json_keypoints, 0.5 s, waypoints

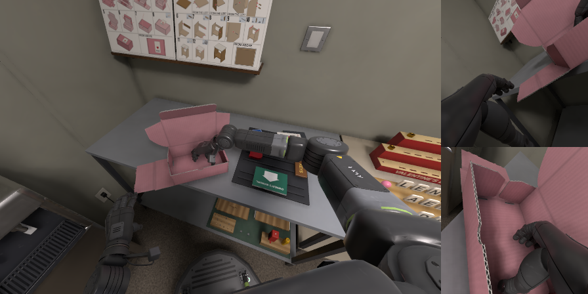R 526 -33 817, 1 0 -100, 57 82 1, 79, tips 15 0 124, 21 94 126, 4 94 125, -13 95 122, -28 95 107. L 347 238 825, 62 5 -78, -78 -8 -62, 96, tips 15 12 123, 21 -106 124, 4 -106 125, -12 -107 121, -28 -104 102. Base. Head -12 44. Camera 89 -17 1381, 67 -15 -73, -21 -98 1
{"right": {"points": [524.4, -33.8, 936.6, 497.1, -73.8, 816.2, 554.0, 7.1, 817.0], "thumb": [14.6, 0.4, 124.1], "index": [20.9, 94.3, 125.6], "middle": [3.7, 94.4, 124.8], "ring": [-12.8, 94.9, 121.8], "little": [-28.0, 95.4, 106.9]}, "left": {"points": [271.9, 232.6, 919.1, 301.5, 233.6, 789.2, 391.7, 243.2, 861.6], "thumb": [14.7, 12.4, 122.9], "index": [21.0, -105.8, 124.2], "middle": [4.0, -106.4, 125.4], "ring": [-12.3, -107.1, 121.3], "little": [-28.4, -104.1, 102.4]}, "base": [0.0, 0.0, 0.000], "head": [-0.209, 0.777]}

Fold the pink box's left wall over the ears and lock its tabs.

{"right": {"points": [523.9, -34.5, 930.1, 495.1, -75.6, 810.4, 551.9, 5.4, 809.8], "thumb": [14.8, 0.8, 124.4], "index": [20.9, 93.6, 125.6], "middle": [3.8, 93.6, 125.5], "ring": [-12.7, 95.1, 121.8], "little": [-28.0, 95.2, 106.8]}, "left": {"points": [290.5, 220.3, 845.3, 318.6, 222.8, 715.1, 408.5, 239.4, 786.4], "thumb": [14.8, 12.0, 122.9], "index": [21.3, -106.5, 124.1], "middle": [4.0, -106.1, 125.2], "ring": [-12.4, -106.5, 121.2], "little": [-27.8, -103.6, 103.0]}, "base": [0.2, 0.1, 0.000]}
